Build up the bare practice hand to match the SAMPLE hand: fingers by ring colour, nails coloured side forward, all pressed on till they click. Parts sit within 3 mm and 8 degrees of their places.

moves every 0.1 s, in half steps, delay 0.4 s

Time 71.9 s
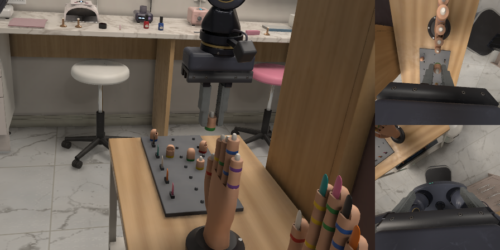C524 R452511343500600500484500401110e404473286 L520565414500600500404500473018e445485427

L507498467
L503506486
hold
hold
hold
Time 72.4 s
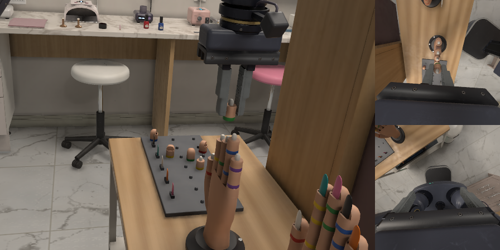C524 R452512343500600500484500401110e404473286 L524558401500600500404500474018e449486421

L497510499
L498522501
L498524501
L498520501
L497518499
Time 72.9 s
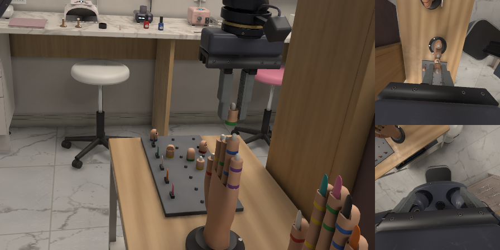C524 R452511343500600500484500401110e404473286 L524560400500600500404500474018e450486421

L497516499
L498514501
L498514501
L497518499
L497524499
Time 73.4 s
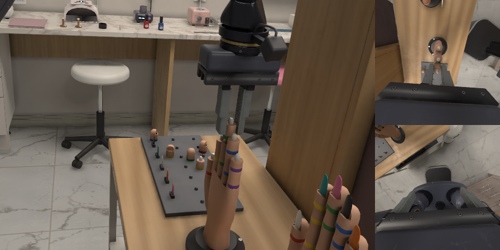C524 R452511343500600500484500401110e404473286 L524565400500600500404500474018e451487421

L497524499
L497522499
L498512501
L498502501
L497496499
